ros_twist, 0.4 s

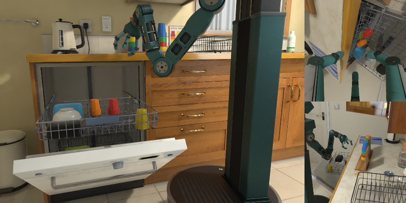R 457 -266 933, 46 -38 -81, 7 92 -39, 69, tips 0 -43 152, 37 22 152, -37 21 152. Base. Camera 440 983 890, -10 -98 -19, -99 11 -1

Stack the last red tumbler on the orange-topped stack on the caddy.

twist: {linear: {x: 0.049, y: 0.042, z: -0.250}, angular: {x: 0.12, y: 0.03, z: -0.22}}
gripper: {position: 0.069}
thumb: {thumb_x: 0.000, thumb_y: 0.000, thumb_z: 0.000}
index: {index_x: 0.000, index_y: 0.000, index_z: 0.000}
middle: {middle_x: 0.000, middle_y: 0.000, middle_z: 0.000}
cmd_vel: {linear: {x: 0.000, y: 0.000}, angular: {z: 0.000}}
